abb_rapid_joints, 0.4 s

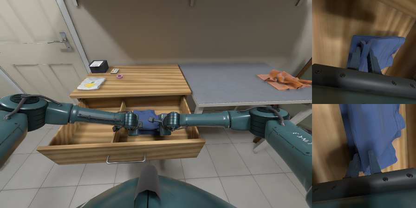R joints 69 28 -101 93 -139 49 -9, 520 -44 56, 47 26 -84, 87 1 49, 22. L joints 82 23 -118 93 46 -56 2, 524 93 54, 48 -1 -88, 88 0 48, 18. Torso joints 296. Base. Head -3 41. Camera 113 -4 604, 75 -4 -66, -5 -100 0
T_ROB_R: MoveAbsJ [68.8,28.0,-101.2,93.4,-139.3,49.1,-9.0], vmax, fine, tool0;
T_ROB_R: g_MoveTo 22.2;
T_ROB_L: MoveAbsJ [81.7,23.4,-117.9,93.0,46.0,-55.8,2.4], vmax, fine, tool0;
T_ROB_L: g_MoveTo 17.9;
Set_torso [296.0];
Set_base [0.0,0.0,0.0];
Set_head [-3.0,41.4];

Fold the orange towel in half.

T_ROB_R: MoveAbsJ [68.8,28.5,-101.1,94.4,-139.7,49.5,-8.5], vmax, fine, tool0;
T_ROB_R: g_MoveTo 37.4;
T_ROB_L: MoveAbsJ [81.7,23.5,-117.8,93.6,45.7,-56.3,2.8], vmax, fine, tool0;
T_ROB_L: g_MoveTo 37.2;
Set_base [0.0,0.1,0.0];
